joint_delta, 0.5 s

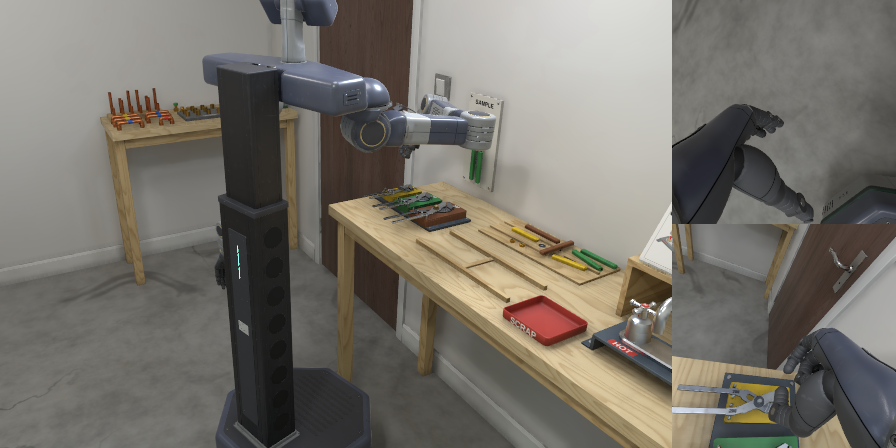R joints 26 85 -90 81 98 -51 0, 518 28 1007, -17 13 -98, 58 82 1, 8, tips 17 30 106, 18 63 108, 6 43 74, -10 40 66, -21 39 59. L joints 90 11 -5 33 2 -35 -7, 107 468 496, -9 -47 -88, -15 -87 48, 96, tips 15 12 123, 21 -106 124, 4 -106 125, -13 -107 122, -28 -104 102. Torso joints 613. Base. Camera -947 -1185 1612, 63 66 -41, 72 -69 0

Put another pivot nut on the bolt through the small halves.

R550493506482515473425501t501499500i500501501m500500501r500501500l500500500 L499505500486501509500500 T503 B500500500
